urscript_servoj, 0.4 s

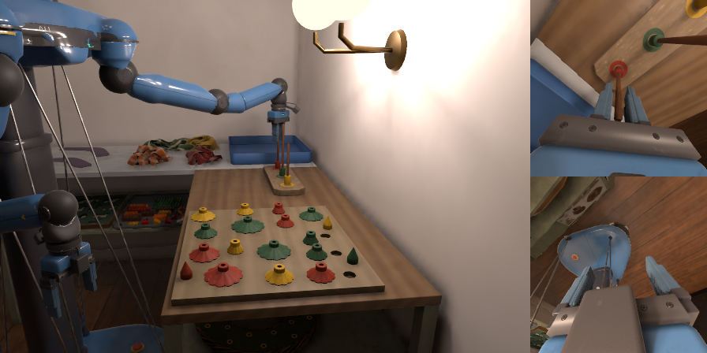R joints 5 -38 143 0 -105 0, 202 -227 763, 0 0 -100, -8 -100 0, 94. L joints 52 68 37 0 -105 97, 487 743 969, 0 0 -100, -51 -86 0, 24. Torso joints 585. Base. Camera 794 -830 1276, -22 93 -29, 97 23 1
servoj([0.0891, -0.6622, 2.4953, -0.0033, -1.8356, -0.0059]) # right
rq_move(0) # right
servoj([0.9136, 1.1854, 0.6474, -0.0008, -1.8316, 1.6935]) # left
rq_move(189) # left
set_torso([0.585])
set_base([0.000, 0.000, 0.0000])

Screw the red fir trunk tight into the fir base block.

servoj([0.9137, 1.1922, 0.6321, -0.0003, -1.8260, 2.4661]) # left
rq_move(255) # left
set_base([0.000, 0.000, -0.0001])
